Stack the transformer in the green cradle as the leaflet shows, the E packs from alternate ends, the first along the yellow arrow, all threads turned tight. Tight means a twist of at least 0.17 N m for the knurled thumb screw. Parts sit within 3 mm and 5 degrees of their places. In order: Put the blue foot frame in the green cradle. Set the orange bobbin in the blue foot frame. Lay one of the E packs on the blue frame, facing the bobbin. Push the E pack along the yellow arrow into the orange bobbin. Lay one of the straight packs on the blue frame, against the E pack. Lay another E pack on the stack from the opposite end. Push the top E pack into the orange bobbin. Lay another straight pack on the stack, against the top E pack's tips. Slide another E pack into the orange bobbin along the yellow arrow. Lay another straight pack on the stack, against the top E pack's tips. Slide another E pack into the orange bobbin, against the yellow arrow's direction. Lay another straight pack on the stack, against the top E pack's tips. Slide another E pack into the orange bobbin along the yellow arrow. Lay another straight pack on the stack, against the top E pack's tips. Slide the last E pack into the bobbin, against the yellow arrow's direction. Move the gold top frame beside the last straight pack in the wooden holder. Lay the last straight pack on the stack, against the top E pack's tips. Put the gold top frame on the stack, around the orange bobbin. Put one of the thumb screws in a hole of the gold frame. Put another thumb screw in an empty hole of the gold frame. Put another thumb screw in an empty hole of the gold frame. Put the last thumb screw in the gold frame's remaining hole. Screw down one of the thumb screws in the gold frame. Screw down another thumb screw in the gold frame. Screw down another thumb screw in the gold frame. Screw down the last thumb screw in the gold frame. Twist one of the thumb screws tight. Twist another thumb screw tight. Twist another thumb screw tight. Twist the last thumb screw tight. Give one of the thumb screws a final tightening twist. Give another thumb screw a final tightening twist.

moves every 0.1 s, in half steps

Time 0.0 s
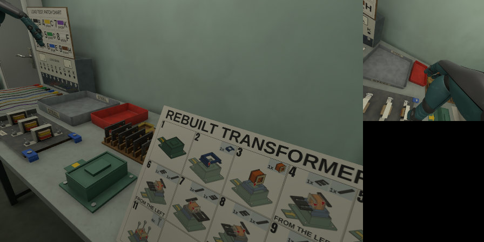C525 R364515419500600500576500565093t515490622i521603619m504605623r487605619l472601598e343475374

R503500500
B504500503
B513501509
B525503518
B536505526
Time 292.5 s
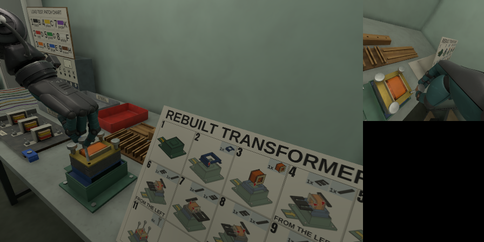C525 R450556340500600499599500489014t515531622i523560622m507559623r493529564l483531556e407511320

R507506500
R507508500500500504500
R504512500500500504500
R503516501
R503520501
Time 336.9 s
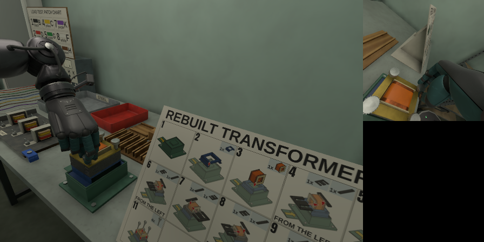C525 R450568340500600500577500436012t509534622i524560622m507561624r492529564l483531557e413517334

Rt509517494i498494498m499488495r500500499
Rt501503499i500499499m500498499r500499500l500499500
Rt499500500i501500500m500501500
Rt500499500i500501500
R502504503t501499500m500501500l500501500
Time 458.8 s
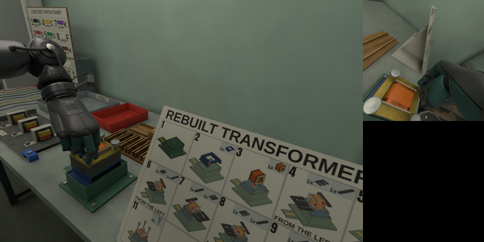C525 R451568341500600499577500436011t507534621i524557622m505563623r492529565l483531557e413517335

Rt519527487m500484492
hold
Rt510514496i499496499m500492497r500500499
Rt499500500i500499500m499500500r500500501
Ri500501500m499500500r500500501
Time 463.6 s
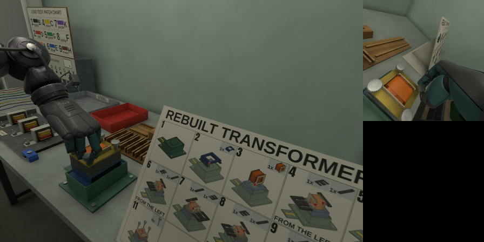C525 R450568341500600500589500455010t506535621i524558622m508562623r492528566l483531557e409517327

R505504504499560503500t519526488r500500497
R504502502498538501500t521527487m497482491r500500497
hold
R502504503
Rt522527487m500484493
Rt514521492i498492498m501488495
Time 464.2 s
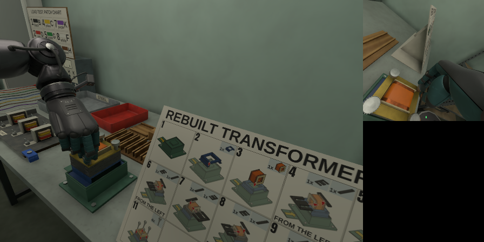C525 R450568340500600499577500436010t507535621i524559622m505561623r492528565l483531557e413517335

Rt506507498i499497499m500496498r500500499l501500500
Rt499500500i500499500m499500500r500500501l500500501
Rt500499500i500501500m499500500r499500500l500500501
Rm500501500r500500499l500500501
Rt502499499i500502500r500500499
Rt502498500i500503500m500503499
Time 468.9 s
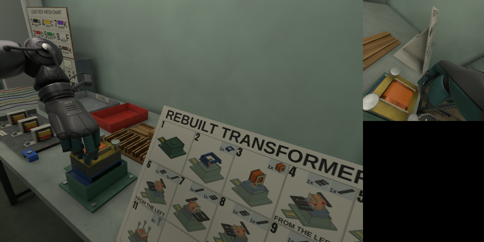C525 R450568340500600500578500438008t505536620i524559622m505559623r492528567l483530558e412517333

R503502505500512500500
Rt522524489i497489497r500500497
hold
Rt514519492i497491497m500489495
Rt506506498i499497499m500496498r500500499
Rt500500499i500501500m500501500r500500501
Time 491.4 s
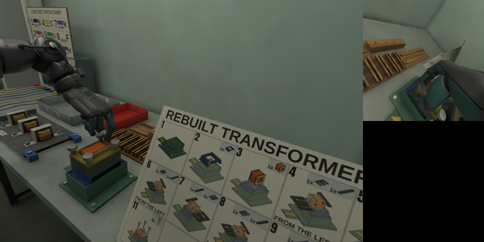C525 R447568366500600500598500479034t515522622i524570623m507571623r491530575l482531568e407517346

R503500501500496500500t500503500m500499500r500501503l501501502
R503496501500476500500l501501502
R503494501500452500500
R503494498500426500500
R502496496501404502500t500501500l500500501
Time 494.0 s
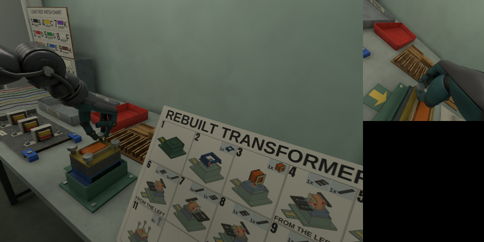C525 R447567365500600500553500585013t515533622i524563623m506560623r492531575l483531567e419517320

R501502502498540501500t502519493r500499496l501499496
R499502503499558503500t503521492r500499496l501499496
R499502503500564500500t505523490i498490497m500488494r500499496l501500496
R498502504499564498500t508526489i497489497m500486494r500499496
R500502504499564498500t510526488m499484492r500499496l501500498
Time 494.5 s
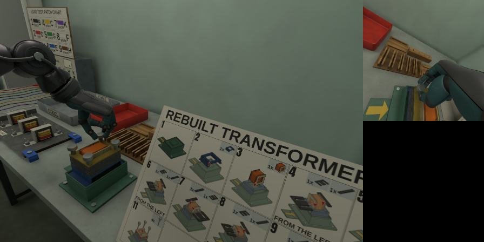C525 R447568365500600500587500549012t509534621i524561622m507562623r492529570l484530561e410517328

R500502504500564500500t512526488r500499496l500501498
R500504504500564500500t514526488m498483492r500499496
R501502506498566501500
R501502506498566501500t518525489i498489497r500500497l500501499
R501502506497550499500
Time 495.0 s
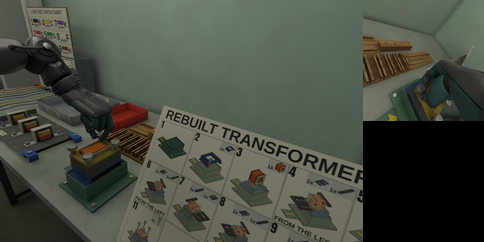C525 R447568366499600500600501490008t505536620i524560622m504558622r492528566l483531558e407517343

R501502506498524501500t521525489i498488496m501487494
hold
R499502506500502500500t523526488r500501498
hold
hold
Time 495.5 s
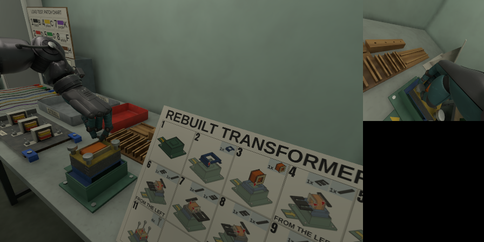C525 R447568366500600500598500480008t505537620i524560622m505559623r492529564l483531557e407517345

Rt512513496i498494498m500493497r500500499
Rt499500500i500499500m499500500r500499501
Rt500499500i500501500m500501500
hold
Rt502499500i500501500m501501500
Rt502499500i500501500
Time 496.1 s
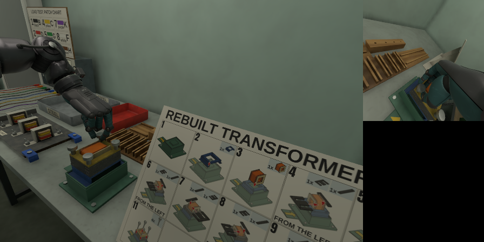C525 R447568366500600500598500480012t503535620i524562622m505562623r493528565l483531557e407517346

Rt503495500i500505500m500504499
Rt508489501i500510500m500509499r499501505l499501504
Rt511488501m501509498r499501506l500500508
Rt508494501m501506499r499500506l500500510
Rm501501501r500502507l500500506
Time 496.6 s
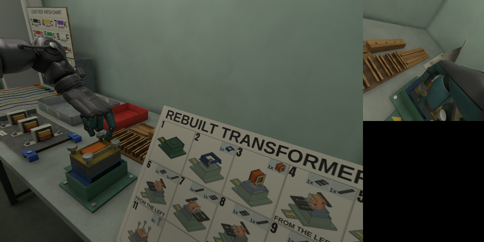C525 R447568367500600500598500480033t513523621i524572623m506571622r492529571l482531564e407517346

Rt502502501i499499501m500499501r500502505l499501504
Rr500502504l500501504
Rm500499500l500501504
R502494499i500499500
R503486498
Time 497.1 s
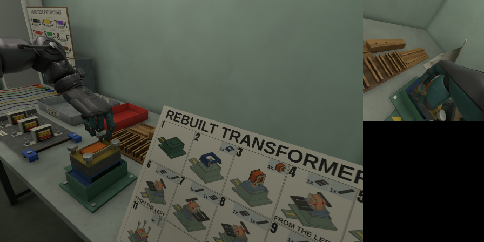C525 R447567366500600500598500480030t515525622i523571623m506570623r492531578l482532569e407517346

R511476491500490500500l500500501
R523470481500474500500
R541476470500460500500
R555490464500450500500
R554506465500450500500
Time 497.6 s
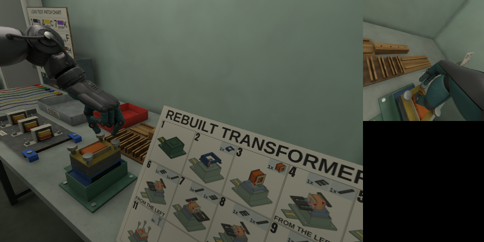C525 R455562360500600499600500508030t515525622i524570623m506570623r492531578l482532570e414512334

R539524476500462500500
R522530486500476500500
R509524495
R502514499
R503506501
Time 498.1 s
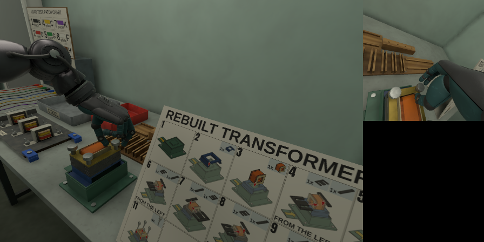C525 R461567357500600499596501528030t515525622i524570623m506570623r492531578l482532570e419516326

hold
hold
Rt500502500i500495500m500498500
Rt500506500i500492500m500495500
Ri500492499m500495500
Rt500506500i500492499m500495500
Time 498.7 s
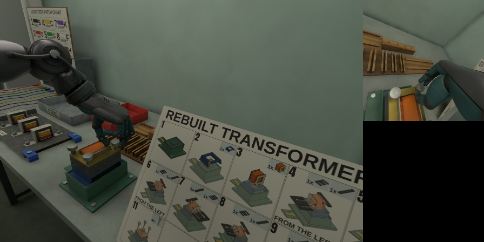C525 R461567357500600499596501528022t515528622i524564623m506566623r492531578l482532570e420516326

Rt500505500i500499500m500495500
R500504500t500505500m500495500
Rt500506500m500495500
Rt500501500m500495500
Rt501510497i499493499m500495498r500500499l501500500
Rt502520492i498487497m499491495r500499496l501499497
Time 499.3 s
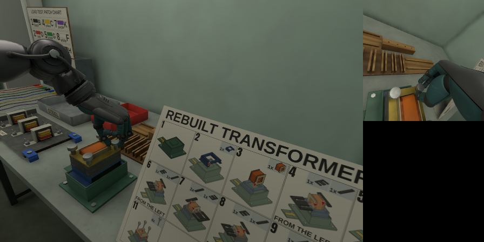C525 R461567357500600499596501528014t515532623i524563623m506561623r492531578l482532570e420516326

R501504502500504500500t503528487i497484496m499487493l502499496
R501504502500526500500r500499496
R501504502500552500500i498485495m500487494r500499496l502500496
R502504503500564500500r500499496l501500496
R503504505499564498500t506526488r500499496
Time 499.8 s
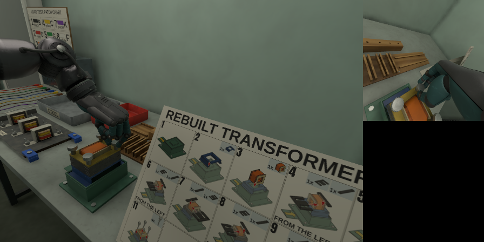C525 R461567357499600500599501490012t511533622i525561622m506560622r492529572l483531563e418516334

R502504508499564498500t507527488i497486496r500499496l501499496
R504506507500566500500t509527488r500499496l501500496
R504506507498566501500
R506504506498564501500t513527487m498485493r500499496l500500498
R505504504500564500500t515527488i497489497r500500496l500500498
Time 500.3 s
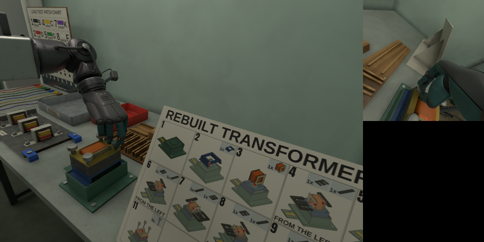C525 R461568358499600500576501435009t505535621i524557622m506561623r492528567l484531558e423517350

R504504502500560500500t519527487i497491497m499484492
R504504502498538501500
Rt522527488i497490497r500501497
hold
R503504505500502500500t523527487m498483492
Rt515522491i498492497m498487494
Rt506507498i499497499m499496498r499500500
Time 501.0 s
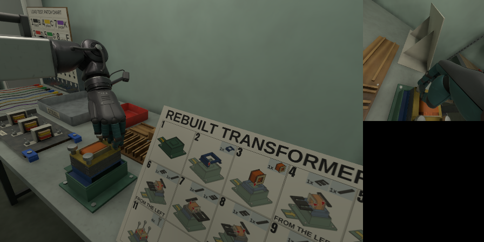C525 R461568357499600500560500420009t505535621i524558622m507561623r493529564l483531557e428517356

Rt499500500i500501500m500501500r500500501
Rt501499500
Rt502499500i500501500m501500500
Rt502499500i500501500m500500499
Rt502497500i500503500m500502499
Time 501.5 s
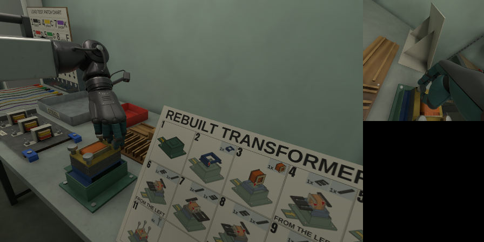C525 R461568358499600500559500420014t503533620i524559622m508564623r493529565l483531557e428517357

Rt505494501i500509501m500506499r499500503l500500502
Rt510490501i499512501m499510500r499499505l499500508
Rt509494501i499508500r499502509l499500507
Rm499503501l499502509
Rm500498500r500502505l500502506
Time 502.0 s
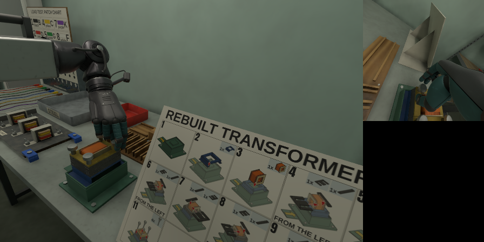C525 R461568358499600500559500419033t513524622i523570623m507574623r492530573l482531564e428517357

R502498499500496500500t502501500r500501504l500502506
R501496497500478500500m500498500
R501494497500454500500
R498494497500426500500
R498494497500404500500
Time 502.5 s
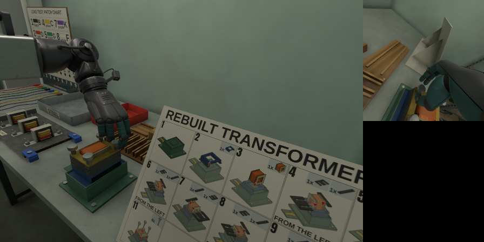C525 R461567358499600499583500444030t515525622i523570622m507571623r492531578l482532570e423516349

R498498497502394499500
R499502498502396499500l500500501
R501504497502418499500
R502506499502442499500
R500504500502470499500
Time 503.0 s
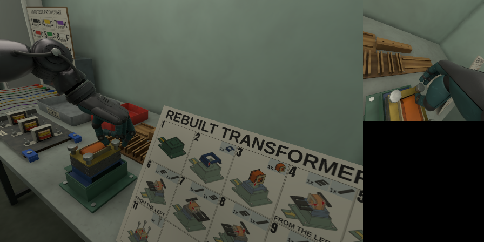C525 R461567357500600499597500524030t515525621i523570622m507571623r492531578l482532570e419516327

R500502500
R503502501501498502500t499499501
hold
hold
Rt499501501i500502501m500498500
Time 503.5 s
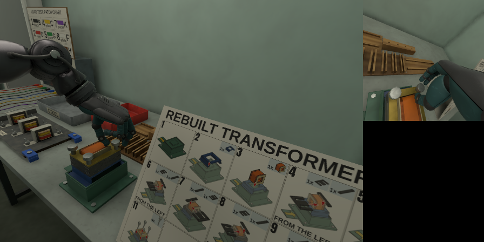C525 R461567357500600500596501528030t515526622i523570622m507571623r492531578l482532570e420516326

Rt500504500i500498501m500494500
Rt500505500
Rt500506500i500493500m500494500
Rt500505500i500492499m500494500
Rt500505500i500492499m500494500
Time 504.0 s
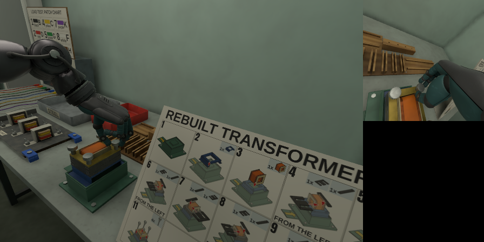C525 R461567357499600500596501528018t516530622i523564623m507563623r492531578l482532570e420516326

Rt499505500i500494499m500494500
Rt499501499i501500500m500498499
Rt501511496i499496499m499494497r500500498l501500499
Rt502521491i498491497m499489494r500499496l501499496
R500504500500506500500t503528487i498487496m499486493l502499496
R501504502500528500500t503526488r500499496l502499496
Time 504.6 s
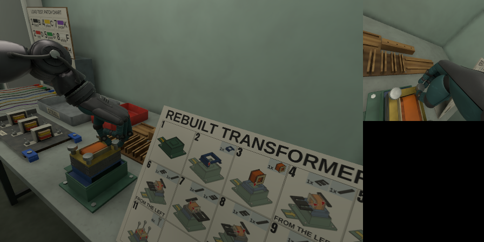C525 R461568357499600500597501524013t515533621i524562622m506560623r492530575l483531567e419516326

R501504502500552500500t503525489i498487497r500499496l502500496
R502504503500562500500m499486494r500499496l501500496
R502504503498564501500t506524489r500499496l501499496
R503504505498564501500t508525489m498485493r500499496l501499496
R503504505498564501500r500499496l500500496
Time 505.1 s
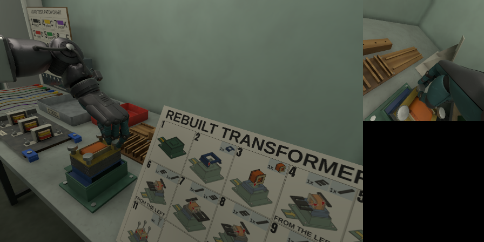C525 R461568357499600500594501467011t509533621i524559622m506561623r492529570l484530560e419517341

R505504504497564499500t512526489i498491497m499484493r500499496
R505504504497566499500r500499496
R504504502500566500500t517526489r500500496l500500498
R504504502500560500500
R504504502498538501500t520526488m498482491
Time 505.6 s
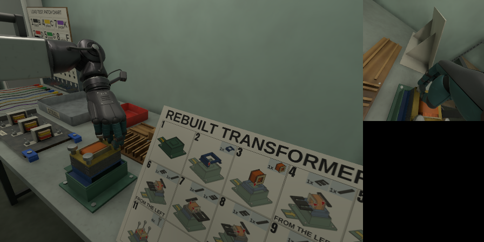C525 R461568357500600500562500422010t504535620i524558622m508562623r492528565l483531557e427517355

hold
R502504503501504502500t523525488r500501498
Ri497492498m495481491
hold
R506504506500502500500t514520492i498492497m496484492
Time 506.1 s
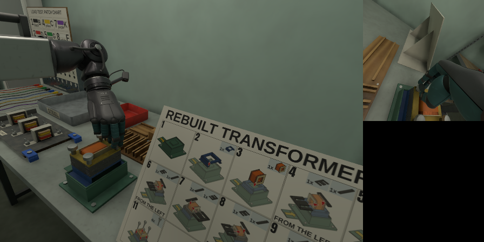C525 R461568357499600500560500420009t507535620i523560622m505559623r492529564l483531556e428517356

Rt506506499i500496499m503497499r500499500
Rt500499500i501499500m506503501
Ri500501500m504503501
Rt501499500i500503500m501503500
Rt502499500i500504500m501501499r500501500
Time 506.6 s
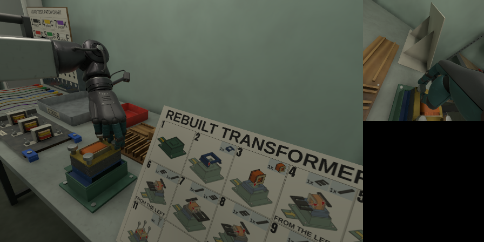C525 R461568358499600500559500419015t504532620i524561623m510565624r493528564l483531556e428517357

Rt502497500i500504500m501502499
Rt505493500i500509500m500506499r500500503l500500503
Rt508491501m498507499r499500503l500500508
Rt507494501m498505499r499501509l500500506
Rt505498501m497501500l500501509
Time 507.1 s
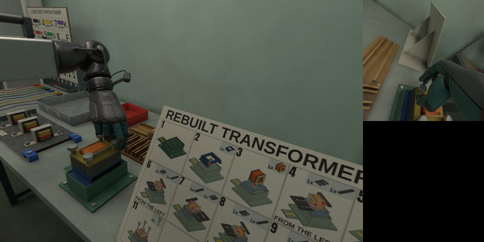C525 R462568358499600500559500419032t512524621i524571623m509572622r492529571l483530562e428517357

Ri499500500m497499500
R500500500500496500500t502501500i499499500r500501503l500501505
R499496498500478500500t501501500r500501503l500502504
R500494496500454500500l500501502
R500494496500424500500r500501502l500501502
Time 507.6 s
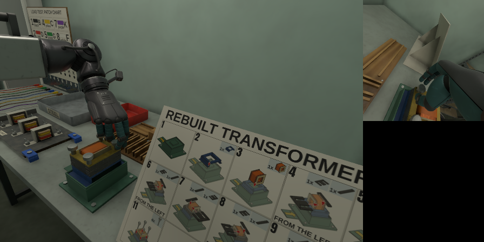C525 R461567358499600500578500437030t514525622i523570623m506571623r492531577l482532569e425517353

R498494497500404500500l500500502
R498498497500396500500
R499502498503396501500
R501504497503416501500
R502504499503442498500
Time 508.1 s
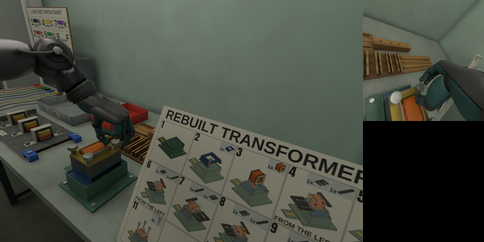C525 R461567357499600499598501520030t514525622i523570623m506571623r492531578l482532570e419516330

R503504501503470498500
hold
R500502500500498500500
hold
R503502501t500499501
R503502501t500500501m500499500
Rt500504500i500496500m500496500
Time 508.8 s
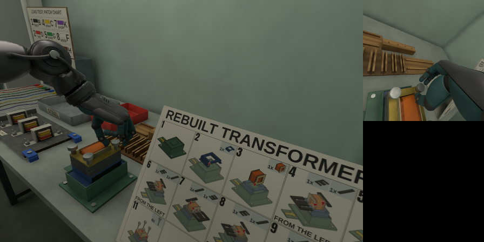C525 R461567357500600500596500528029t515526622i523570623m506570623r492531578l482532570e420516326

hold
Rt500505500m500496500
Rt500504500i500496500m500496500
Rt500504500i500496500m500496500
Rt500504500i500496500m500496500
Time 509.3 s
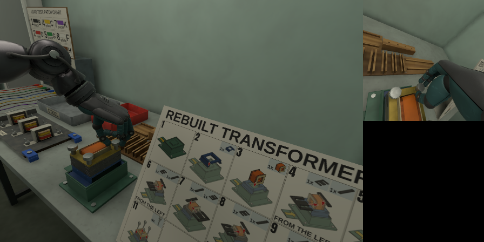C525 R461567357500600500596500528019t515530622i523564623m506564623r492531578l482532570e419516326

Rt500504500i500499500m500496500
Rt500504500m500496500
Rt500501500i500499500m500500501
Rt501510496i499493498m500496498r500500498l500500499
Rt502520492i498488497m499491495r500499496l501499497
R501504502500506500500t503527488i498484496m499487493l502499496
R501504502500528500500r500499496
